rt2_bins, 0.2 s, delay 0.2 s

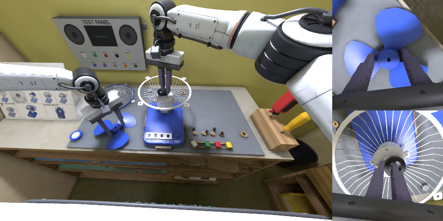R 544 21 171, 0 -2 -100, 37 93 -2, 14. L 420 251 41, 0 0 -100, -79 62 0, 59. Camera 147 2 489, 65 3 -76, 4 -100 0

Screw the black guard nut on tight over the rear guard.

0 128 128 128 128 129 44 255 128 128 128 128 128 128 137
